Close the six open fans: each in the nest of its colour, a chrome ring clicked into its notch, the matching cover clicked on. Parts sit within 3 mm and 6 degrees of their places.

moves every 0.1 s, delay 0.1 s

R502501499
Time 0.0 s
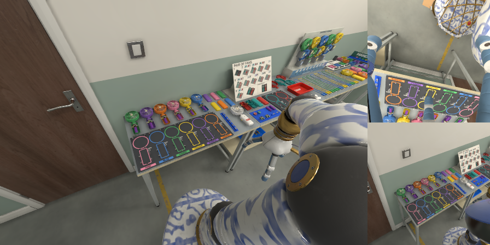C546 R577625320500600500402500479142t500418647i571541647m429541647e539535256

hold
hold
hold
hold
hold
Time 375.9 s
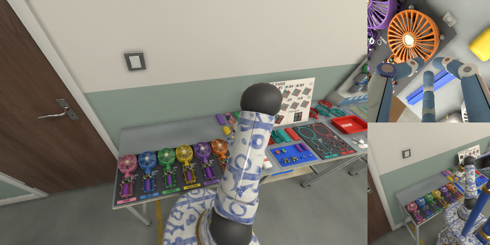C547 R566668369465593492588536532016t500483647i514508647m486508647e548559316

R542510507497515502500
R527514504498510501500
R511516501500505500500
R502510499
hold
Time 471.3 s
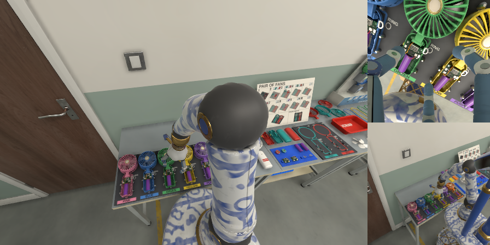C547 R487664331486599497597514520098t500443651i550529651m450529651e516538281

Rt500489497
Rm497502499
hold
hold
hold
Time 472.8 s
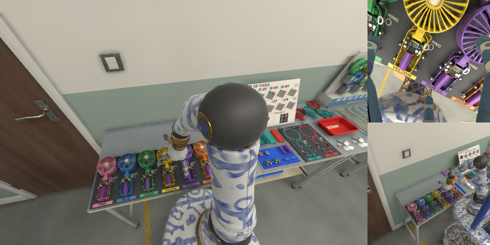C547 R487664331486599497597514520142t500418646i570541646m429541647e516538281

B497452500
B497458500
B497467500
B497477499
Ri501500500 B500487499
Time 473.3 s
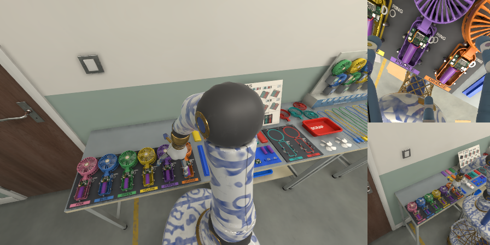C546 R486663336485599498597515520142t500418646i570541646m429541647e513539290

hold
hold
hold
hold
hold
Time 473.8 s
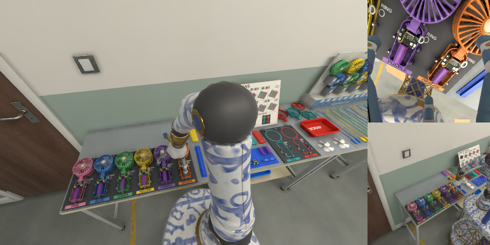C546 R486664336486599497597514520142t500418646i571541646m429541647e514539289

hold
R504500506t500503500i497499500m502499500
R508501514500499500500t500509500i493496500m507496500
R511501521500494499500t500512500i489494500m510494500
R514501525501488499500t500511500i490494500m510494500
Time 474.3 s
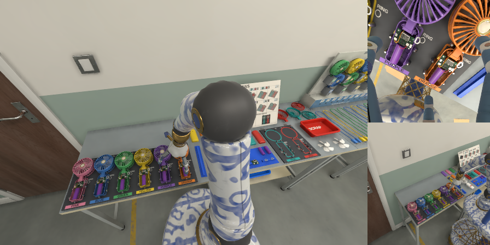C546 R488665339486599497597514520142t500421647i568539647m432540647e513540291

R514501525502484499500t500508500i490494500m509495500
R513501523502482499500t500506500i490494500m509495500
R512501522502482499500t500505500i490494500m509495500
R512501521502482498500t500505500i490494500m509495500
R511501520502482498500t500507500i490494500m509495500
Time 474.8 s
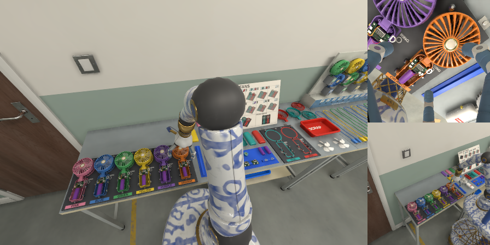C546 R495665352488599495587512548109t500435647i552530647m446531647e513543300

R511501519502482499500t500508500i490494500m509494500
R511501519502482499500t500508500i490494498m510494500
R510501518502482499500t500508500i490494494m510494497
R509501518501482499500t500508500i491495492m510494493
R510501518501482498500t500508500i495497494m507496493
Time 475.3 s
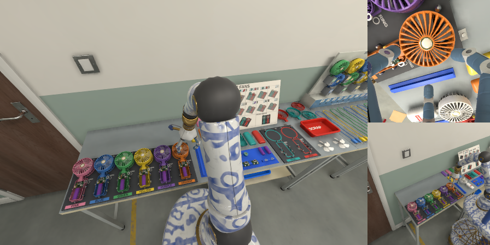C546 R500666363492600495566509575080t500446647i538521645m460523647e515547307

R511501518502482498500t500510497i497499496m504498494
R510501518502482499500t500512492m502499496
R510501518502482499500t500505498i497498498m503498499
R510500518502482499500t500506501i492495497m509495496
R510501518502482499500t500501498i501500500m500500499
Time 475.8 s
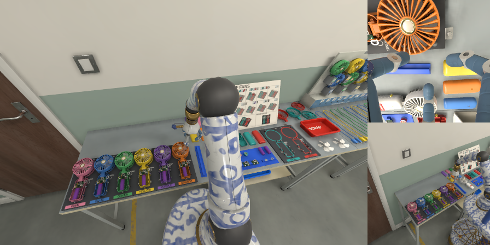C546 R506667373495600496536505593058t500461641i531518638m468518638e517551314

R511502519502482499500t500505497i498499500m502499499
R511503520501482498500t500508494i494497498m506497498
R511504520501483498500t500500497i503502501m497502501
R511509519502482499500
R510514517502483499500
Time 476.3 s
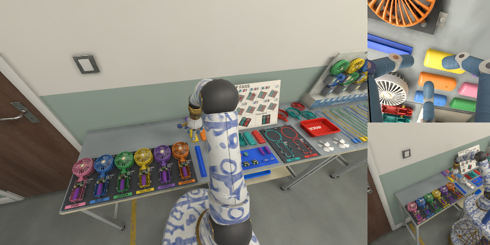C546 R512668383499600497503503600045t500468639i525515636m474515636e520555321

R506516511502485499500
R502516504501489499500
R500510500
hold
R500500499501500500500
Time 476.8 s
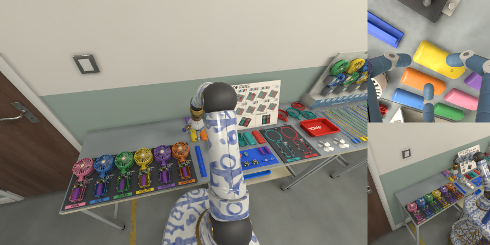C546 R514676388500600499480501598057t500463638i532518638m468518638e521561326

hold
R500499500
hold
hold
R500499501
R500499502
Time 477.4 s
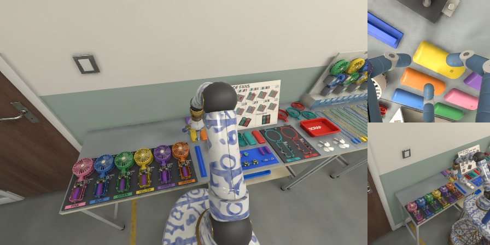C546 R514675388500600500480500598057t500463638i532518638m468518638e521560326

R500499501
hold
hold
hold
R499505500
R498512500500499500500
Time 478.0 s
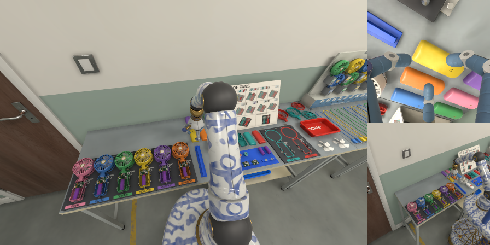C546 R514675389500600500480500598057t500463638i532518638m468518638e521560326

R499517500
R499518500
R500515500
R500510500t500502498i498499497m503498497
R500505500t500506495i496498495m504497495
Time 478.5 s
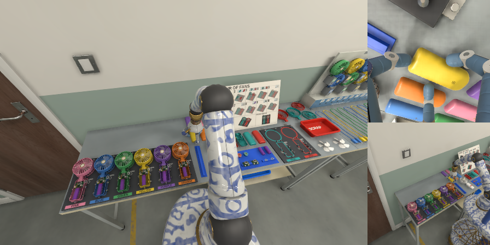C546 R514683389500600500479500598057t500463638i532518638m468518638e521564330

R500503500t500505495i496498495m504497495
Ri496498497m504498497
Rt500500499i500499500m500501500
Rt500498503i497498499m503499499
Rt500499503i496498499m504498499
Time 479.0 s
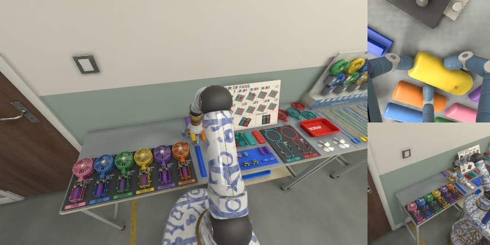C546 R514685389500600500479500598049t500468633i528516633m472516633e521565330

Rt500501502i495498498m505497498
Rt500502499i495498497
R500499500
R500494500t500502499
R500487499
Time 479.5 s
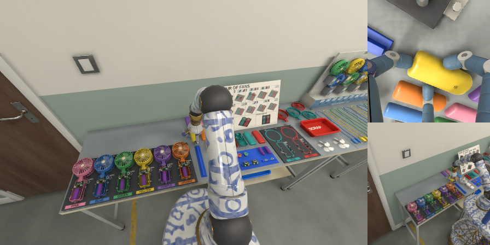C546 R514685389500600500479500598048t500467635i528515633m472515633e521565330

R500475499
R498465498
R490463488i495499499m506499498
R481468477
R472480467499500500500
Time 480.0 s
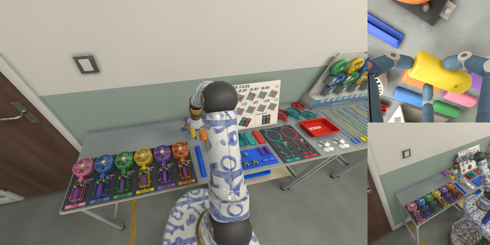C546 R512671387500600501479499598048t500468635i528515632m472515633e521557323

R468493462m506499497
R466500460i495499498
R466500460
R466500460500500501500
R466500460
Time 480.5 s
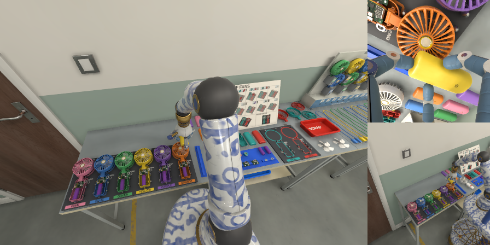C546 R497666368501600500479500598048t500468635i528515633m472515633e514548309

R466500459
R466500459
R466500460
R466500460499499501500
R466500460
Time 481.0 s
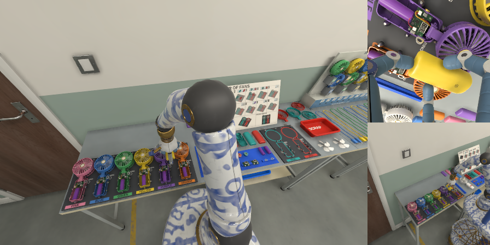C546 R477666344500600501479499598048t500468635i528515633m472515633e509543297

R467500460i494500498
R469502463
R472504468
R482508479
R492510490m506499498
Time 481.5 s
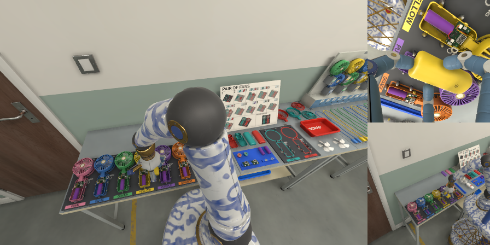C546 R460667323500600500478500598048t500468635i528515633m472515633e502543290

R497507497
R499502499
hold
hold
R495502499
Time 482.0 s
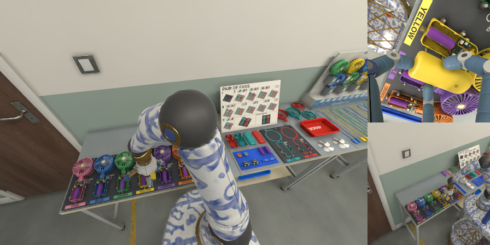C546 R458670320500600500478500598048t500468635i528515633m472515633e500544291

R488505497
R481509495500501501500t500499500
R477511495
R483512496
R491512498t500501500i495498498m505498498
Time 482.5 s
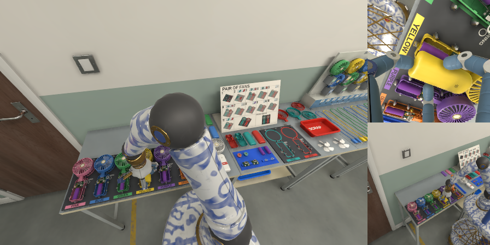C546 R450673318500600500479500598048t500468635i528515633m472515633e494547292

R497510499
R500508500
Ri497500500m503500500
R500501500t500498502i501502503m499502503
R500500500t500496503i503503505m497503505
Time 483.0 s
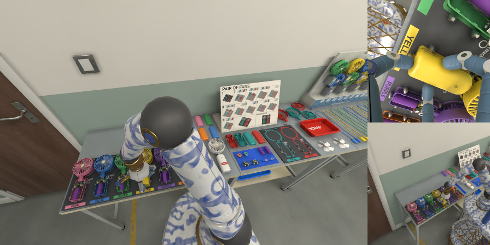C546 R448678318499600500479500598048t500468635i528515633m472515633e490549294

Rt500496502i504503504m496503504
Rm497502503
Rm499501501
hold
hold
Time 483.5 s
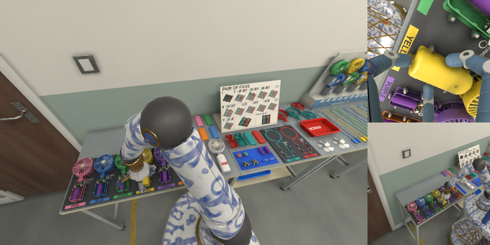C546 R448678318499600500479500598056t500464638i532518638m468518638e490549294

hold
R500493500
R500488501t500502499i497499497m503499497
R499489504t500509495i492496495m507496495
R498493509t500512495i490494495m510494495
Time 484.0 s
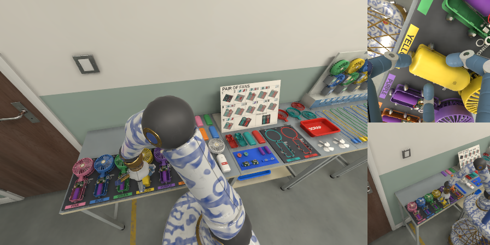C546 R448676318499600500479500598056t500464637i531518637m469518637e492548293

R498496512i490494497m510494497
R499499511i495497499m506497499
R498501508i496498500m504498500
R499503505t500502500m502499500
R500504503
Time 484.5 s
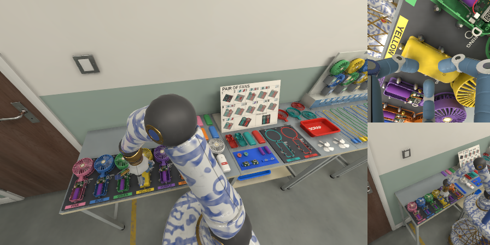C546 R447674323499600500479500598031t500476632i520512633m480512633e492549295

R500504501
R500505500
R500506500
R500507500
R500509500
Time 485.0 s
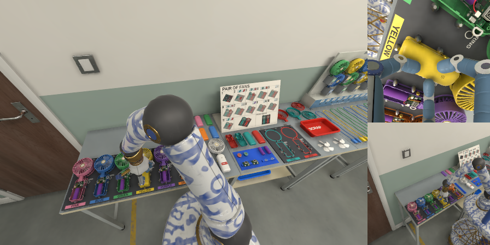C546 R447676324499600500479500598027t500478631i519511632m481511632e491550296

R500511500t500498501i499500500
R501512500t500499501i497499499m503499500
R501512500i497499500
hold
hold
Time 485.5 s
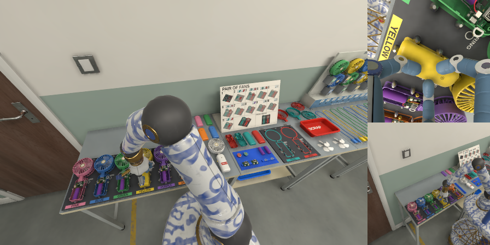C546 R446677324499600500479500598025t500479629i518510630m482510629e490551297

R501503499t500498504i498500502m501500502
R502495500t500493506i504503504m495503505
R508482505t500487508i511507507m489507507
R517472513t500486506i514508506m486508506
R529477522m490506504
R537489530
